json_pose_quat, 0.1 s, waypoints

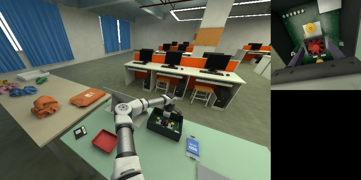R 808 -147 75, 0 0 -100, -94 33 0, 74. Base. Camera 259 15 670, 85 14 -51, 16 -99 0
{"arm": {"position": [0.808, -0.147, 0.075], "rotation": [0.000, -0.580, 0.815, 0.000], "gripper": 0.074}, "base": [0.000, 0.000, 0.000]}

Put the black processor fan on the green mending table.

{"arm": {"position": [0.808, -0.147, 0.069], "rotation": [0.002, -0.579, 0.815, -0.002], "gripper": 0.067}}
